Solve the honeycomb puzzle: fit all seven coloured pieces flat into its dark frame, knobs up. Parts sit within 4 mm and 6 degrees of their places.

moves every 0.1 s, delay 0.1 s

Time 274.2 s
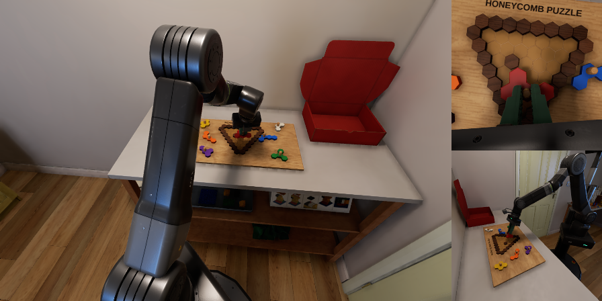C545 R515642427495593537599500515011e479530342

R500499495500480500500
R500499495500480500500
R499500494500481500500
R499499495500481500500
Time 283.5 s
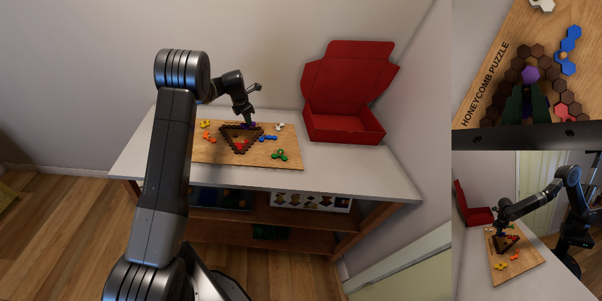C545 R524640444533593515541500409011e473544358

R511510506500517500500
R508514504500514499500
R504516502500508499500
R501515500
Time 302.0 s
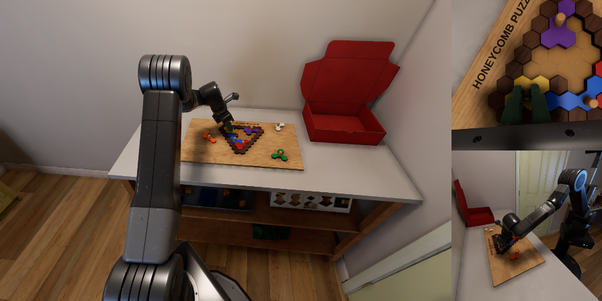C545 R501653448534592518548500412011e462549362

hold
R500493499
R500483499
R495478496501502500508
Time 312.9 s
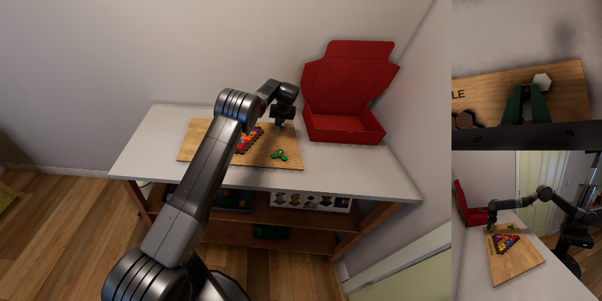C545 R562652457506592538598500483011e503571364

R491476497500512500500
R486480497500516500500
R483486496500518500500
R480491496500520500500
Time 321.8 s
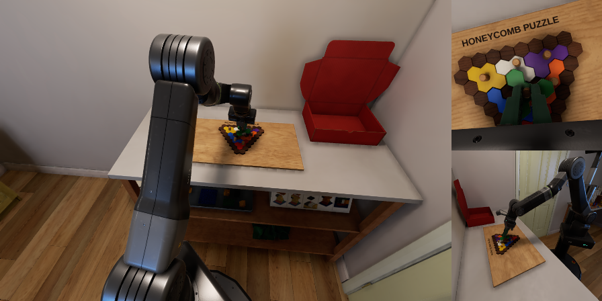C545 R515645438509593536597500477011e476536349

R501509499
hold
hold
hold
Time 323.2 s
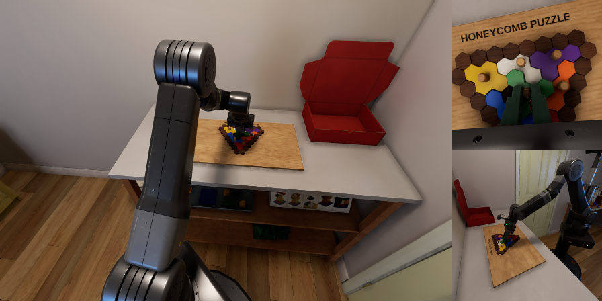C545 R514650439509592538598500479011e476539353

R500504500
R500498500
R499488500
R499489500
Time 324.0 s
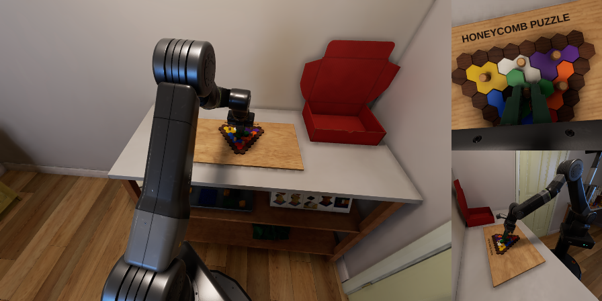C545 R514649439508593537598500479011e476538351

R499501499
R499503499500499500500
R500504499
R500505499500500500500
R500506499
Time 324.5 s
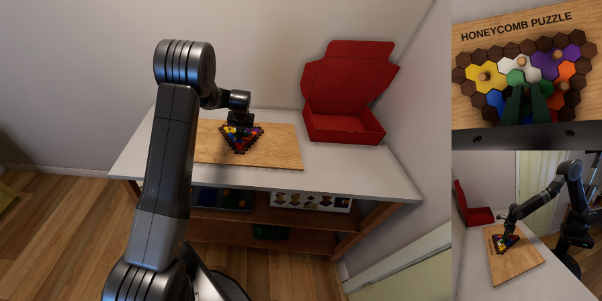C545 R514650439508593537598500480011e476538352

R499509499
R500506500
hold
hold
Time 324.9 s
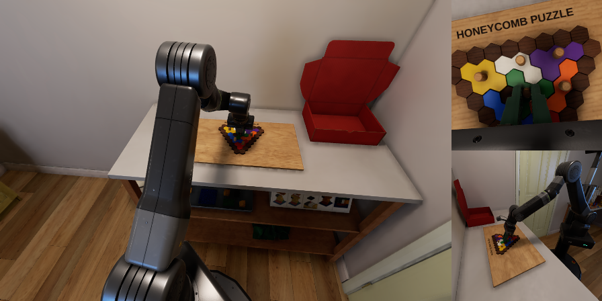C545 R514653439508593537598500480011e476540353

R499500499500501500510
R499500499500501500509
hold
hold
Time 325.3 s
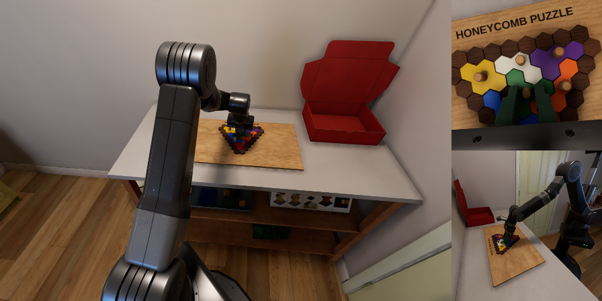C545 R514653438508593537598500479021e476540353

R500494499
R500485499
R499477496500500500520
R496473489499501500500
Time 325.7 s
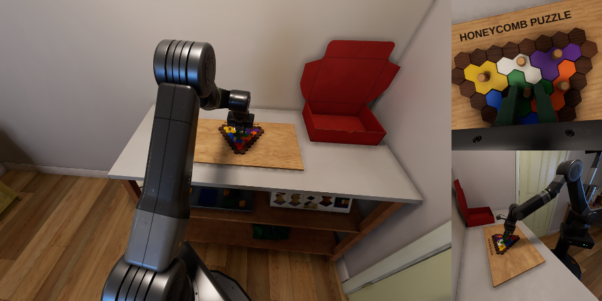C545 R514649438508593537598500479020e476539352

R493469481498503500540
R491463474498505501540
R489463469497505501540
R489469467497505501540
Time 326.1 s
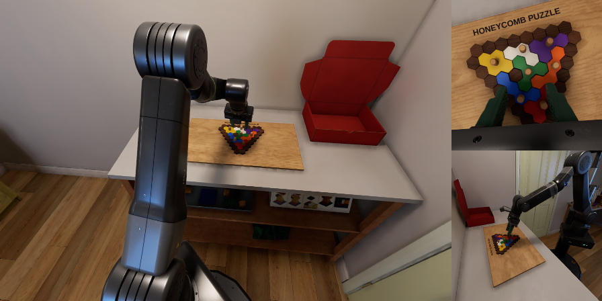C545 R511635430509594534596500474061e473529342

R490478472497505501540
R492487479498504501521
R495494486498502500500
R498498493499501500500
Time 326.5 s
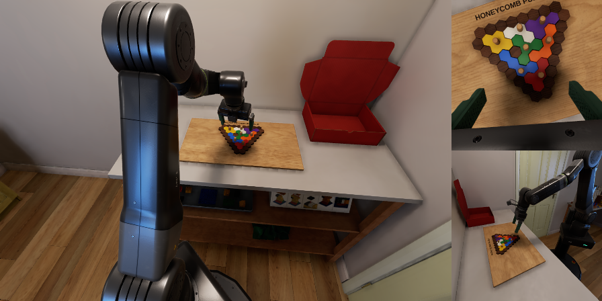C545 R507627419510595530595500468110e469521332

hold
hold
hold
hold
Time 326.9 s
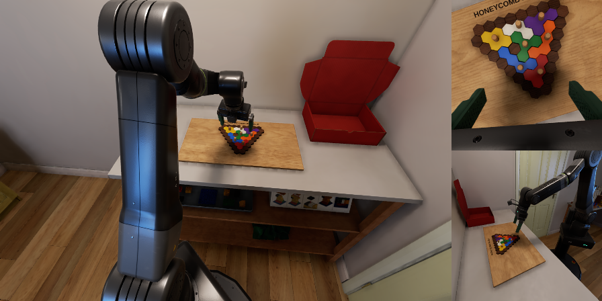C545 R507627418510595529594500467110e469520330

hold
hold
hold
hold
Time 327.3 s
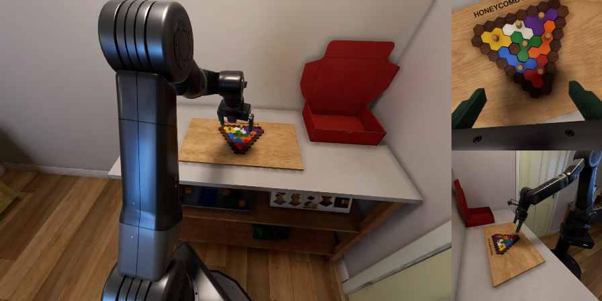C545 R507627418510595529594500467110e469520331

hold
hold
hold
hold
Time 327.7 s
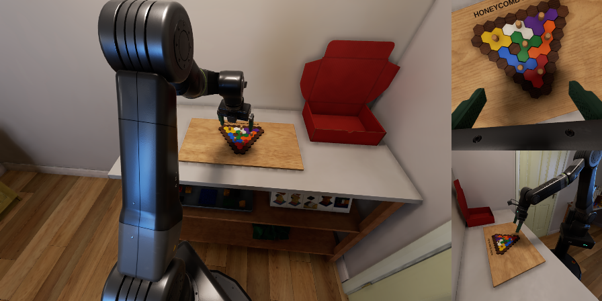C545 R507627418510595529594500467110e469520331

done
